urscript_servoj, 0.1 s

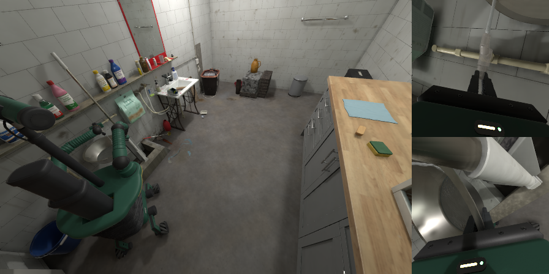R joints 5 67 10 63 30 57 -23, 615 -51 555, -3 55 -83, 5 -83 -55, 13. L joints 18 86 91 83 19 -82 87, 774 70 815, 93 28 -26, -29 96 0, 10. Torso joints 355. Base. Camera -745 -593 1648, 66 -23 -71, -41 -91 -9
servoj([0.0866, 1.1684, 0.1689, 1.0984, 0.5223, 0.9916, -0.3975]) # right
rq_move(225) # right
servoj([0.3208, 1.5039, 1.5859, 1.4530, 0.3256, -1.4346, 1.5115]) # left
rq_move(232) # left
set_torso([0.355])
set_base([0.000, 0.000, 0.0000])

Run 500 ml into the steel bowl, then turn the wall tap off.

servoj([0.1057, 1.1737, 0.1840, 1.0971, 0.5356, 1.0027, -0.4172]) # right
rq_move(255) # right
servoj([0.3174, 1.5045, 1.5853, 1.4625, 0.3262, -1.4375, 1.5140]) # left
rq_move(255) # left
set_base([0.000, 0.000, -0.0004])
